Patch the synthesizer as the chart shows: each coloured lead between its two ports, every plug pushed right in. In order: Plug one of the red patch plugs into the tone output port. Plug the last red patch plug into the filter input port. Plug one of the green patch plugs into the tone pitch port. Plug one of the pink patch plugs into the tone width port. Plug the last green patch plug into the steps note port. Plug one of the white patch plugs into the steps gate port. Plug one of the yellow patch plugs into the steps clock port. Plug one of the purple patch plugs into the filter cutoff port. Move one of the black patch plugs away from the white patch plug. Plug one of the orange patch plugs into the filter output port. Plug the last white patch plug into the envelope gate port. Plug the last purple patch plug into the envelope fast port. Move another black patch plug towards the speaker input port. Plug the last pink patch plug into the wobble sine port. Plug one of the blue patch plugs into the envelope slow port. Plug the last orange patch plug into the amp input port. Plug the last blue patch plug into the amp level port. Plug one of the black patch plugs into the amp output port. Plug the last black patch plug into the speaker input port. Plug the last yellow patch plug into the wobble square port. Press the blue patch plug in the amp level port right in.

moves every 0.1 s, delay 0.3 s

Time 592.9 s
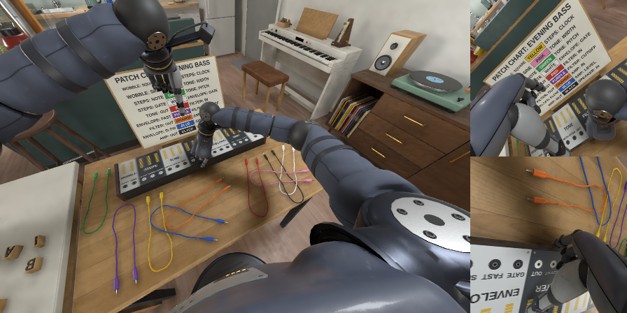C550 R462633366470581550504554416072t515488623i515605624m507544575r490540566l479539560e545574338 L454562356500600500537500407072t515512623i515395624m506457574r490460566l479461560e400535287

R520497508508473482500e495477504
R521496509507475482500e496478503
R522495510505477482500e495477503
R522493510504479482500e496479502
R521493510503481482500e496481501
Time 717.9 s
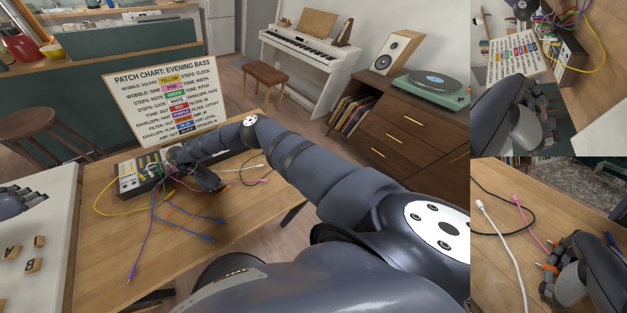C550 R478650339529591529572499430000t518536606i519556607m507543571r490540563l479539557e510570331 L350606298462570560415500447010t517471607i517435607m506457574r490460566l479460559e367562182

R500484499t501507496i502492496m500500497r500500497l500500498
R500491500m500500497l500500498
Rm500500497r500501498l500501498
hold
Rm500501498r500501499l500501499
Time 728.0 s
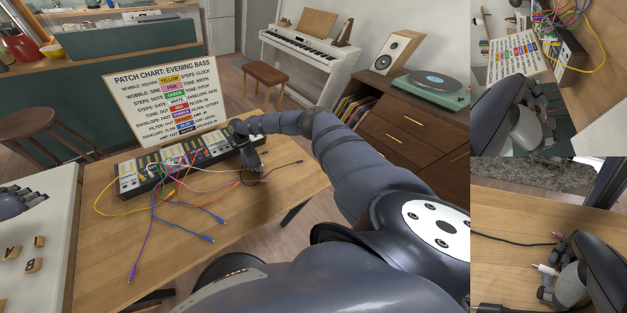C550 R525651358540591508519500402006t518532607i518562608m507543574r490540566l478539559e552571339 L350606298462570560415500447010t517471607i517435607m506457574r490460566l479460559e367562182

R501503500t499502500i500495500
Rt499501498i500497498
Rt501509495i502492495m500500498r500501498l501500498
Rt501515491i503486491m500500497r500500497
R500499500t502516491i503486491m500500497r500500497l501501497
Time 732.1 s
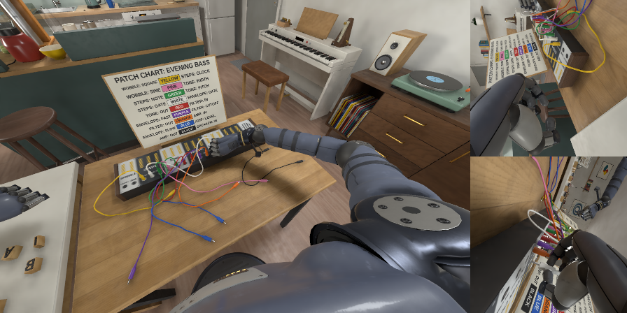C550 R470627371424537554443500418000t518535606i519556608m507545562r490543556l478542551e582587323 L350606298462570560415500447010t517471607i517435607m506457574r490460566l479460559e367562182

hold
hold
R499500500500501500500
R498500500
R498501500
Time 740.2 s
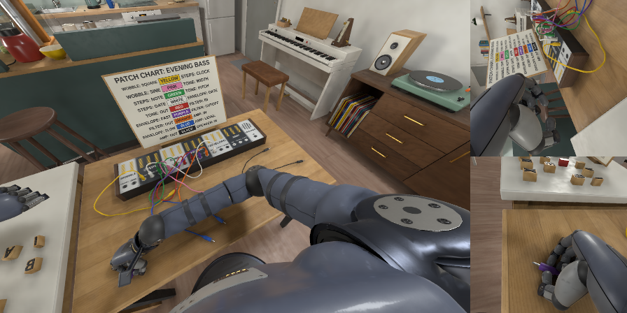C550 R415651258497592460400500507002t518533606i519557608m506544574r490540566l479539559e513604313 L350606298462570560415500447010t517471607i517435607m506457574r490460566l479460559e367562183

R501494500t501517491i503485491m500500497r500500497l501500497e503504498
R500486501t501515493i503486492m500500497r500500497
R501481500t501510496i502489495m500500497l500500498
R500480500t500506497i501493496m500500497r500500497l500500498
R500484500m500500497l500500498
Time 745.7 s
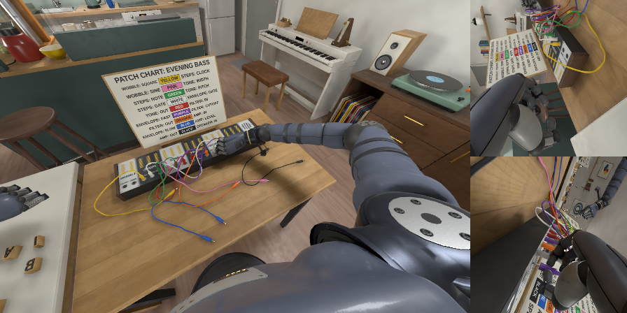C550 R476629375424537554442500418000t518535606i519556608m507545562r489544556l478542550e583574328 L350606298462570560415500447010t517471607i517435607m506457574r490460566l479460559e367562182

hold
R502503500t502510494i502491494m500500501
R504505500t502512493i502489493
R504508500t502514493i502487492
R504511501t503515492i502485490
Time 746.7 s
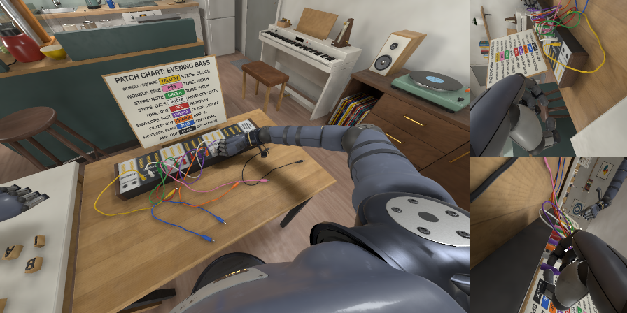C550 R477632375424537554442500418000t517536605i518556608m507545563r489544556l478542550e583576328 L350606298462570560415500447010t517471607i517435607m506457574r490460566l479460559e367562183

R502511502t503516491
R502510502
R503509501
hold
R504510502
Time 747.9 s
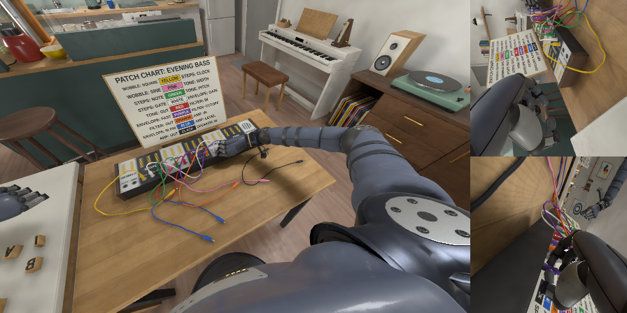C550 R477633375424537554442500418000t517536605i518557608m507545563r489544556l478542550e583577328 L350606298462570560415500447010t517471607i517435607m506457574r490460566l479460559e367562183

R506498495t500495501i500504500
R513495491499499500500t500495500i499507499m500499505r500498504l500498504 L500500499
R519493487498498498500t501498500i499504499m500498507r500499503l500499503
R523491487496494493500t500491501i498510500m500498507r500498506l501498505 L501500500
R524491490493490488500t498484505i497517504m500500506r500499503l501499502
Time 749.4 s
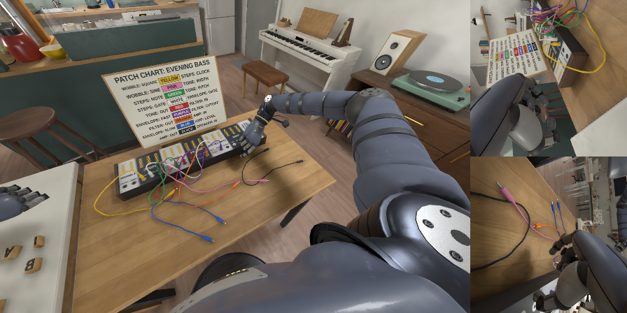C550 R508629369453588502488496401044t514507621i515588622m507544574r490541565l479540559e572554337 L350606298462570560415500447010t517471607i517435607m506457574r490460566l479460559e367562182

R527504509500481476500
R525505509502481476500
R523507508504480476500t499499500
R521508507506480477500e474497502
R518511505506480479500e479501501
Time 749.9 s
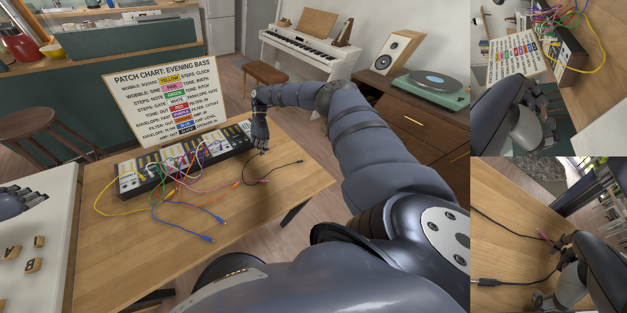C550 R526631373497600491520492402045t516506621i515588622m507544574r490540566l478539559e553553341 L350606298462570560415500447010t517471607i517435607m506457574r490460566l479460559e367562182

R515513504506481481500e486508500
R511513503505486485500
R507511503504492491500
R504507501502496496500
hold
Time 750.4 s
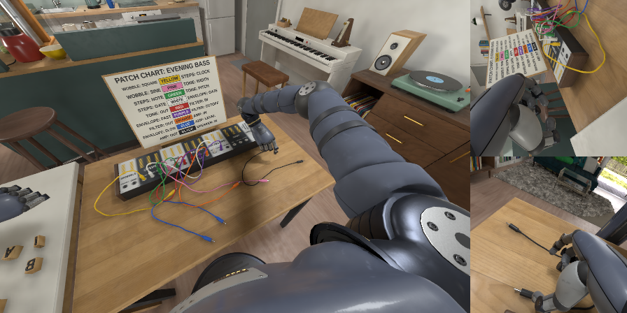C550 R538637376536593507549487414046t515505621i515588622m507544574r490540566l478539559e544555342 L351606298462570560415500447010t517471607i517435607m506457574r490460566l479460559e367562183

hold
R499505500
R499510500500500499500
R499512499
R500512499
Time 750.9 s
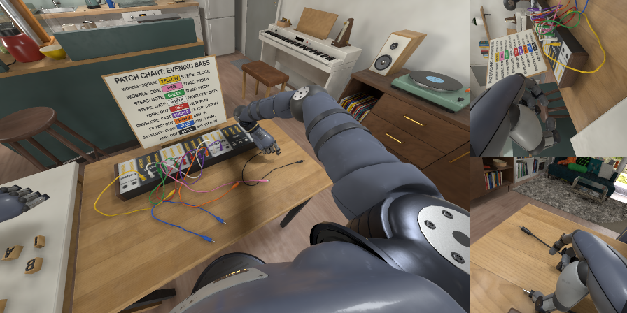C550 R539639377541591511553486416046t514505621i515588622m507544574r490540566l478539559e543557341 L350606298462570560415500447010t517471607i517435607m506457574r490460566l479460559e367562183

R500509497500503500500e502511498
R500506494501506500500t500502498i500498496e504511500
R500505493502509500500t500504499i500498500e505506499
R500505493503510501500t501509498i501493500m500500499r500500499l501500499e506504500
R500505494504510501500t501509498i501492500m500500497r500500497l501500498
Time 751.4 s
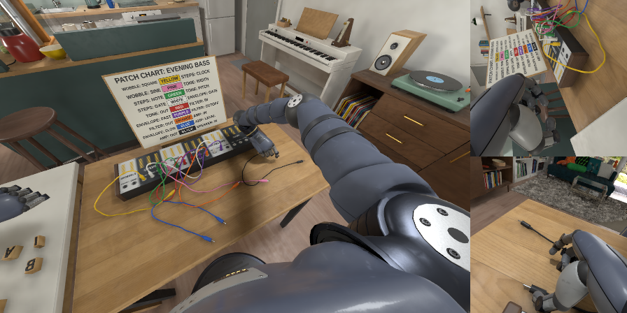C550 R539645376542590510550486415046t515505621i515588622m507544574r490540566l478539559e542563341 L351606298462570560415500447010t517471607i517435607m506457574r490460566l479460559e367562182

R500506494505510502500t500508498i500492499l500500497
R500507495505508503500i500495499m500500497r500500497
R502508497504505503500t499504500i500497500m500500497r500501497l500500498
R502508500503502502500t498503500i500497500m500500497l501501498
R502509502502501502500t498504500i500497500r500501498
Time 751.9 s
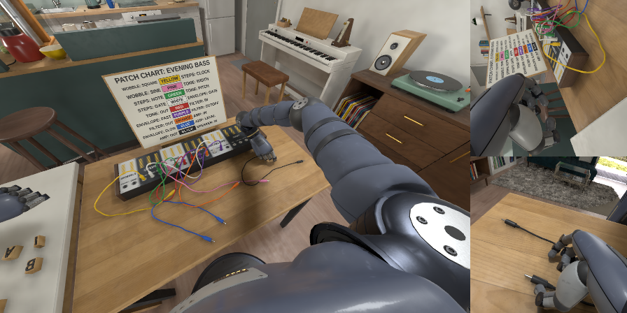C550 R538647373542590509534494406030t517516618i516578620m507544571r490540563l479540557e546563341 L351606298462570560415500447010t517471607i517435607m506457574r490460566l479460559e367562183

R501510504i500496500
R501510505t499508496i500491494
R501510506t500506494i501490491m500500501r500500501l500500501
R501509505t499504493i500494493m500500504r500500502l501499503
R501505503t499503492i499513504m500500506r500499505l500499504
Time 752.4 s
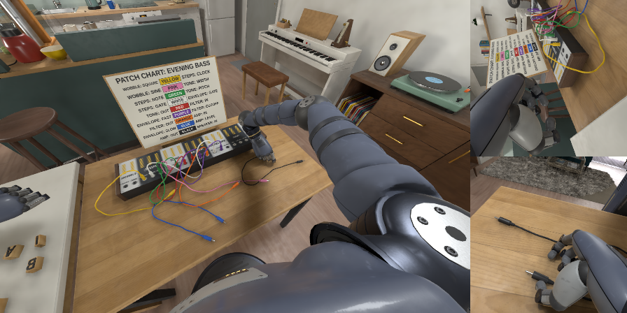C550 R538648374540591511530499405025t518520618i516578619m507544568r490541560l479541555e548563342 L351606298462570561415501447010t517471607i517435607m506457574r490460566l479460559e367562184

R500502502t499503494i500498496r500500502l500500502
R499502502t499502497i501496496r500500502l500500502
R500503502500499500500i501494493r500500502
R500501503t500500501i501498498
hold
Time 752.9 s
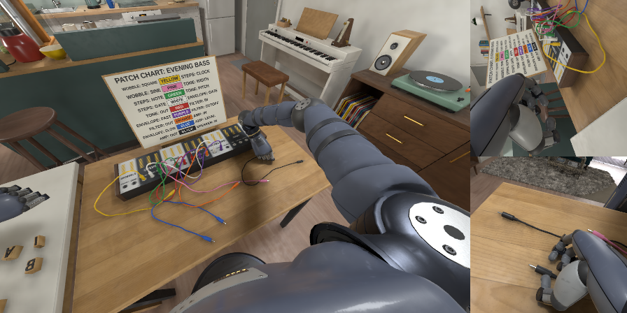C550 R538650375539591512530499405013t518528606i517569611m507543574r490541564l479540558e545565341 L351606298462570560415500447010t517471607i517435607m506457574r490460566l479460559e367562183

hold
R500499500
hold
hold
R501501500500502500500
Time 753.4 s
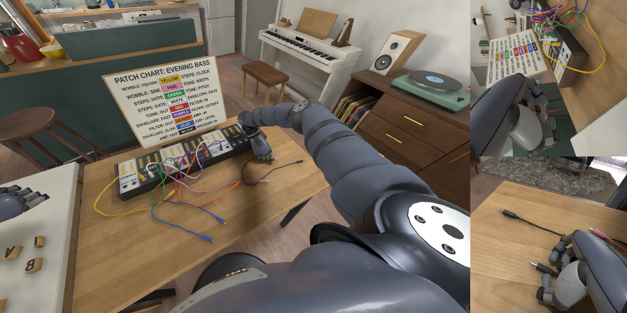C550 R538650376539591512531499405011t517529607i518565607m507544574r490540566l479540559e545565340 L351606298462570560415500447010t517471607i517435607m506457574r490460566l479460559e367562183

R502502500500504500500t500503500i500497501
R502503500500505500500t500504500i500496501
R501503501500505500500i500495500
R501503500500503500500t500503500i501495500
Ri501495500
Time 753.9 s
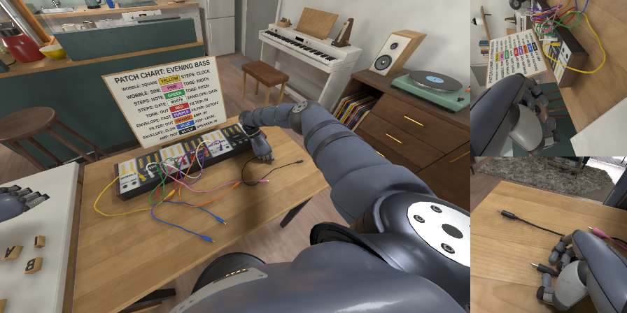C550 R538651376540591510526500404008t518531607i518563608m507544574r490540566l479540559e544567340 L351606298462570560415500447010t517471607i517435607m506457574r490460566l479460559e367562183

Rt500502500i501495500
Ri500495500
Rt500505498i500495497m500500499r500500499l500500499
Rt501512494i502490493m500500497r500500497l500500497
R500499500t502517490i504485489
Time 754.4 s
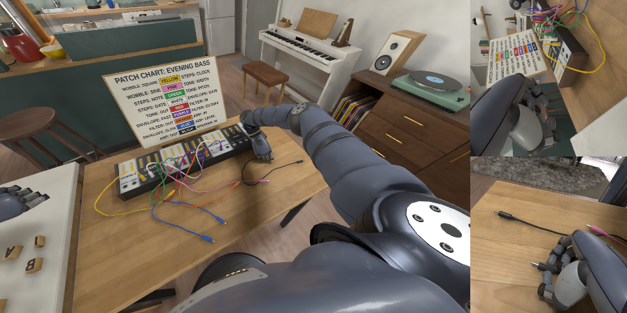C550 R538651376540591509523500403002t518533606i519557608m507544574r490540566l479540559e544567340 L351606298462570560415500447010t517471607i517435607m506457574r490460566l479460559e367562183

R500494500m500500497r500500497
R500486500t502516491i503485491m500500497r500500497l501501498
R500480500t501511495i502489495m500500497l501501498
R500480500t500507497i501492497m500500497r500500497l501501498
R500485500m500500497l500500498
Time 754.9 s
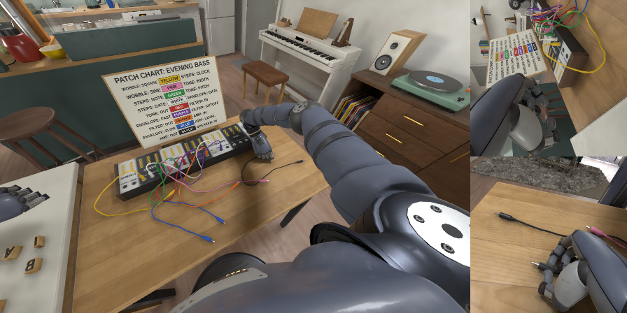C550 R538648376540591509524500403000t518535605i519556607m507544570r490540562l479540556e546565340 L350606298462570560415500447010t517471607i517435607m506457574r490460566l479460559e367562182

R501492500i502492495m500500497r500501497l500500498
Rt501508496m500500497l500500498
hold
Rm500501498r500501498l500501498
R500499500
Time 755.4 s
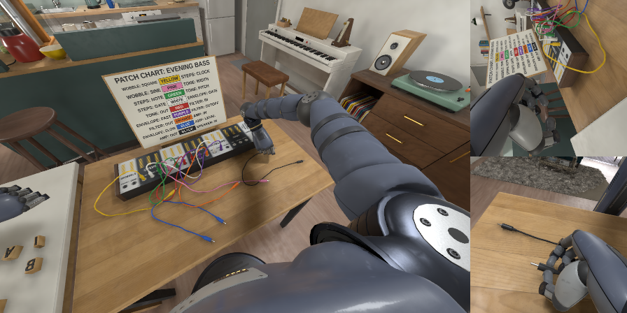C550 R539642376540591509524500403000t518535606i519556608m507544565r490541558l479541553e549560341 L350606298462570560415500447010t517471607i517435607m506457574r490460566l479460559e367562182

R504492501500498501500
R511484503499495503500r499501499
R521473506499492504500t501509495i501491495
R528465507498490505500
R534461507498489505500
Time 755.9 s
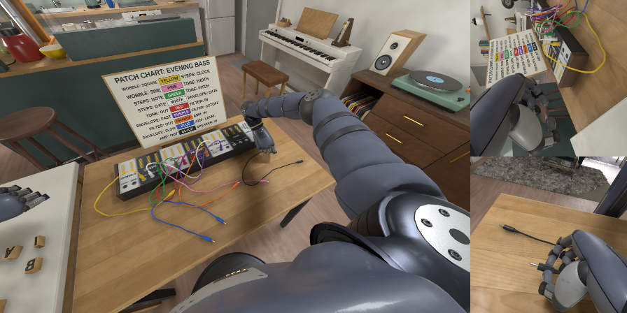C550 R541638377538592510527500404001t518535606i520556608m507545563r490542556l478542551e552557341 L351606298462570560415500447010t517471607i517435607m506457574r490460566l479460559e367562182

R538462508498489505500t501508496i500492495
R540463509497489505500t501510495i500490494
R541465509497490504500t501509496i501491495m500500499r500501500e529478488
R541466510497490504500
R541467511497490504500t501508496i502492496
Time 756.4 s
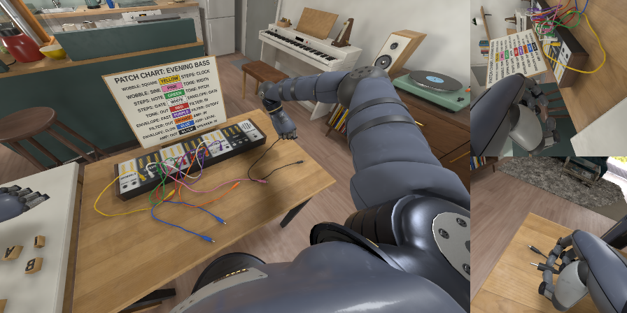C550 R559618381526596514547500412000t518535606i519555608m507545563r490543556l478542551e572542337 L350606298462570560415500447010t517471607i517435607m506457574r490460566l479460559e367562183

R540468512497490503500
R537471512497490503500t501510495i501491494
R528478511498492503500t501512494i501489493
R519485508498495501500t502514492i502487491
R509492504499498500500t502513493i502488492
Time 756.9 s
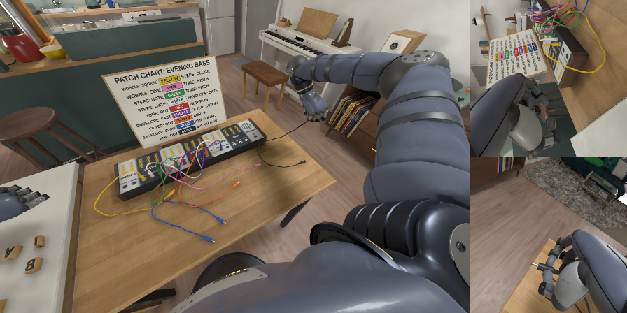C550 R581600387515598512563500422000t518535606i520556608m507545562r490543556l478542551e584534330 L350606298462570560415500447010t517471607i517435607m506457574r490460566l479460559e367562182

R502498501t501508496i501492495r500500499
hold
hold
hold
hold
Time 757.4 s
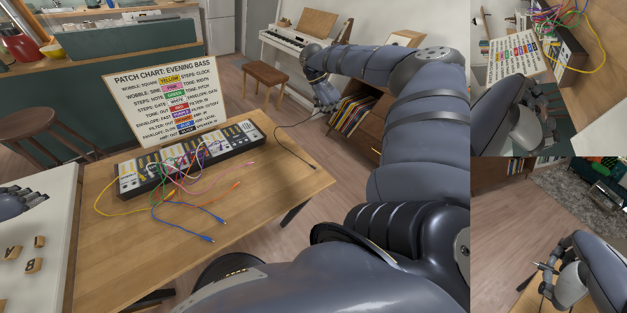C550 R586596389513599511566500425000t518535606i519555608m507545562r490543555l478542551e585533329 L350606298462570560415500447010t517471607i517435607m506457574r490460566l479460559e367562182

hold
hold
hold
hold
hold
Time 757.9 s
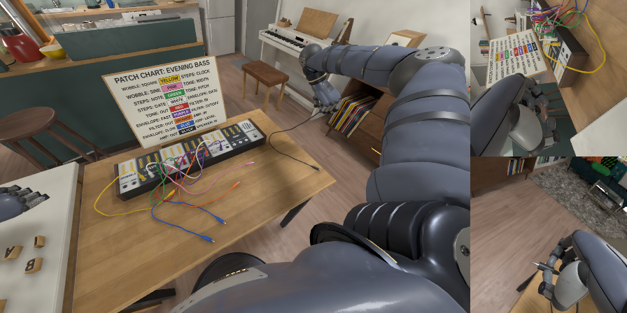C550 R586596389513598511566499425000t518535606i519555608m507545562r490543555l478542551e585533329 L350606298462570560415500447010t517471607i517435607m506457574r490460566l479460559e367562182

hold
R494501508501499499500
R487504516502498499500
R478512524502496498500
R472521528503495496500
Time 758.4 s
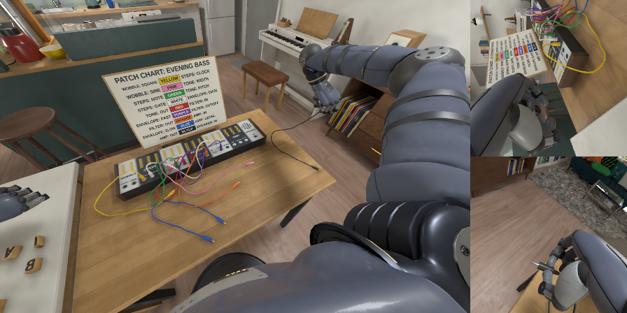C550 R585596391514598512567500425000t518535606i519555608m507545562r490543555l478542551e583534330 L350606298462570560415500447010t517471607i517435607m506457574r490460566l479460559e366562183

R470532526504494495500
R471540521505494496500t501511495i502490494
R474545516505494496500t501512493i503488492
R477548512505494496500t501514492i503487491
R479550508505494497500t501516491i503485490
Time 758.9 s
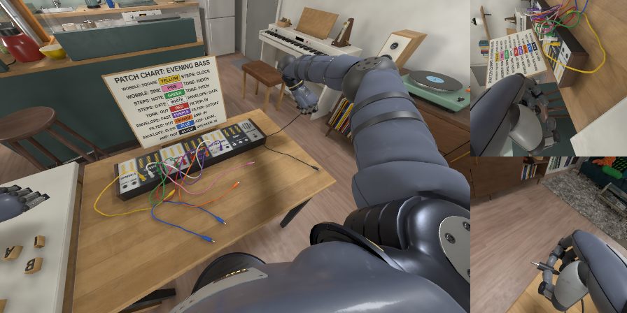C550 R571610404519596519573499432000t518535606i519555608m507545562r490543555l478542551e565543339 L351606298462570560415500447010t517471607i517435607m506457574r490460566l479460559e367562182

R481551506506494497500t502517490i504484489
R484550504505494497500e480538498
R487547502504494497500e481538495
R493537501504496498500
R497526501
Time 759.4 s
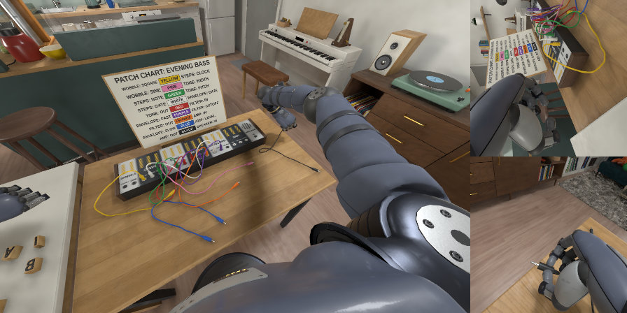C550 R560637409523593529580499440000t518535606i519555608m507545562r490543555l478542551e550562341 L351606298462570560415500447010t517471607i517435607m506457574r490460566l479460559e367562182

R499516500
R499509500t501512494i502488493
R500504500t500504498i501496498
Rt500499500i499500500
Rt500498500i498502500
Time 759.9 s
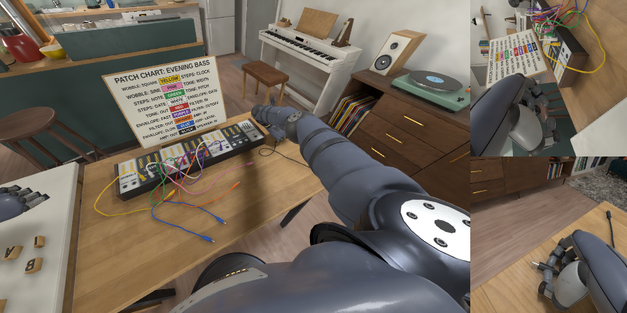C550 R558651410523591533582500443000t518535606i519555608m507545562r490543555l478542551e542574338 L350606298462570560415500447010t517471607i517435607m506457574r490460566l479460559e367562182

Rt500496502i499503500
Rt500495501i499504500
Rt499492500i498512500m500499505r500498504l500499504
Rt498490501i498513500m500499506r500499503l500499503
Rt498490501i498512499m500500506r500498507l501498506
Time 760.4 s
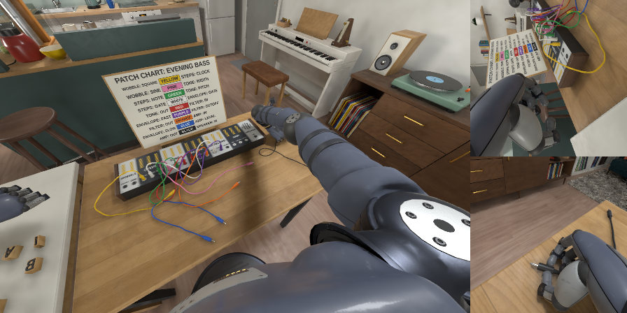C550 R558651410523591534582500443005t519532606i518558608m507545562r490543555l478542551e542574338 L351606298462570560415500447010t517471607i517435607m506457574r490460566l479460559e367562183

Rt498493501i499507500m499500506r500499504l500500503
Rt499499500i500501500m499500506r500499507l501499505
Rt500506499i501493499m500500503r500500503l501499502
Rt500514497i502486496m500500498r500500499l501500500
Rt501519494i503483493l501500497
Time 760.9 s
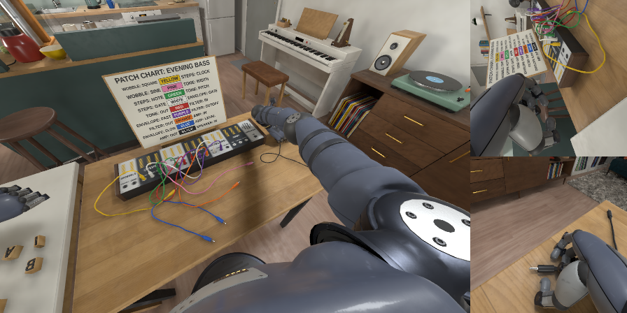C550 R558651410523591534582500443021t517522606i517573607m506544572r490540563l478540557e542574338 L350606298462570560415500447010t517471607i517435607m506457574r490460566l479460559e367562183

Rt501515495i502487495m500500497r500500497
Rt501507498i501495499m500500497r500500497l501500498
Rt500501500i500498501m500500497l500500498
Rt499496502i499502502m500500497r500500497l500500498
Ri499502503m500500497l500500498
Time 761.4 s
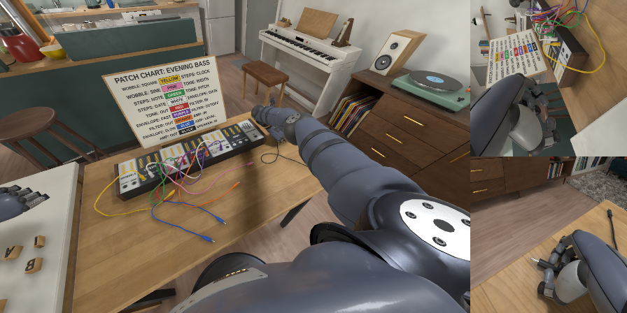C550 R558651409523591533582500443000t518537603i519559604m506544569r490540561l479539556e542574338 L350606298462570560415500447010t517471607i517435607m506457574r490460566l479460559e367562182

Rt499497502m500501498r500501498l500501499
Rm500500502r500501501l500501501
Rm500500505r500501503l500500503
R500500500m500499506r500500504l500499504
R500497500r500500504
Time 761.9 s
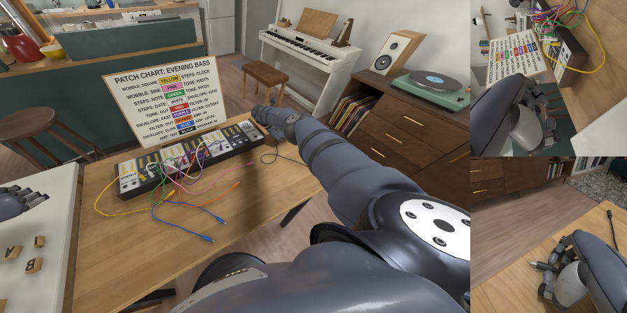C550 R558651410523591533582500443004t518533605i518561607m506544566r490541559l479540553e542574338 L351606298462570560415500447010t517471607i517435607m506457574r490460566l479460559e367562183

R501493500m500500503l500500502
R501484501t500496500i500504500m500500502r500499503l500500502
R500475500m500500502r500500502
R500475499m500500502r500500502
R500479500t500499501l501500501
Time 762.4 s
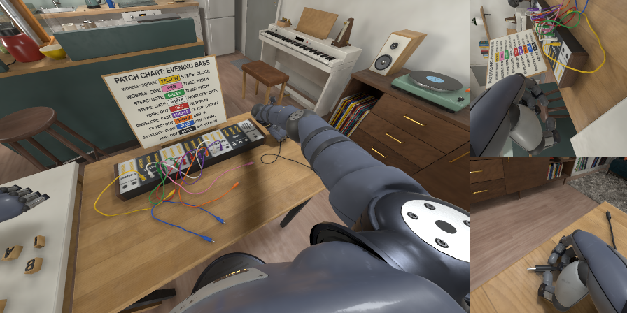C550 R558648410523591533582500443006t517532606i518562608m506543572r490541564l478539558e545570339 L350606298462570560415500447010t517471607i517435607m506457574r490460566l479460559e367562182

R500488500
hold
hold
hold
L507499500503499496500
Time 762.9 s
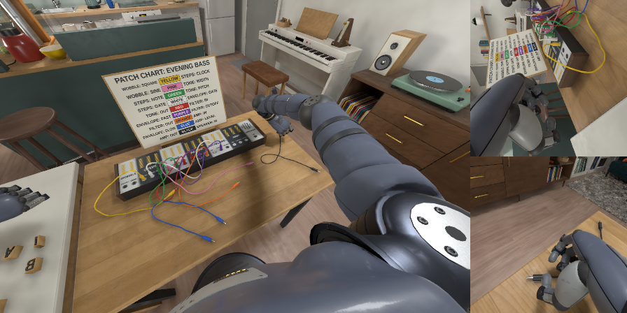C550 R558639409523591533582500443010t517529607i518565608m506543574r490541566l479539560e551562341 L350606298462570560415500447010t517471607i517435607m506457574r490460566l479460559e367562182

L515498500507497492500
R500500500 L523498500511494486500
L530497501514492481500
L535497503515491478500
L538498505514492476500
L540498507513493474500
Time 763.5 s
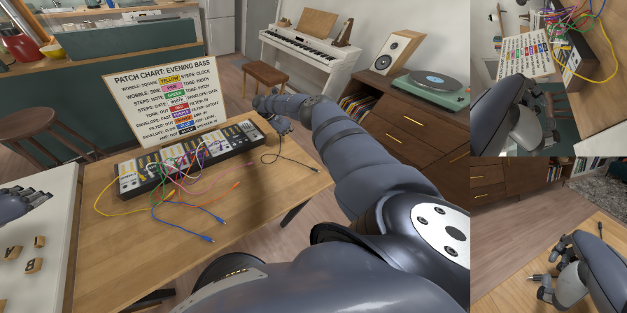C550 R558639409523591533582500443010t517529607i518565608m506543574r490541566l479539560e550563341 L359605298470568567421521443010t517471607i517435607m506457574r490460566l479460559e372572177

L543498510511494473500
L548499512508495472500
L551500514506497472500
L551500516503499473500
L552501517501500473500
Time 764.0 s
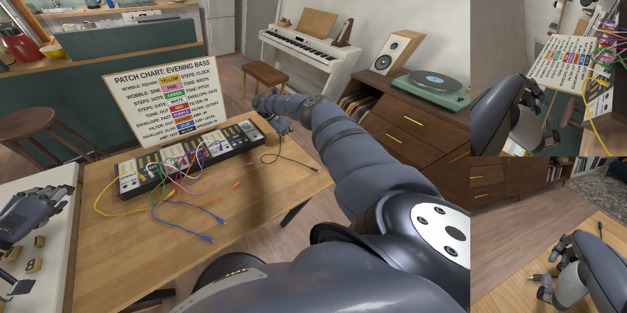C550 R558639409523591533582500443010t517529607i518565608m506543574r490541566l479539560e550563341 L382604303491561579451566443010t517471607i517435607m506457574r490460566l479460559e382589174

L552502518499501473500
L552502519498501473500
L551503520497501473500
L551504521495501473500e503523534
L551505522493502474500e504521538
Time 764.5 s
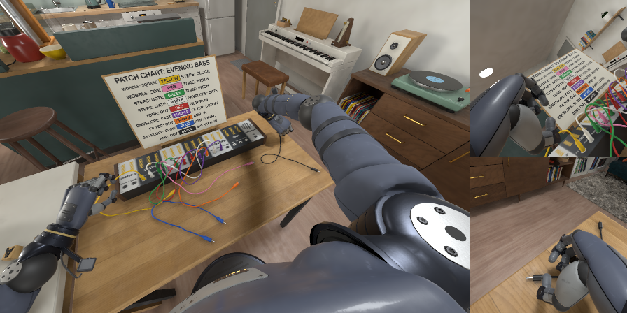C550 R558639409523591533582500443010t517529607i518565608m506543574r490541566l479539560e550563341 L412604312521556580493582444010t517471607i517435607m506457574r490460566l479460559e384600184

L550506522492502475500e509522540
L550508523490503477500e511521542
L550509523488503480500
L549509524487504484500
L549510524487504487500
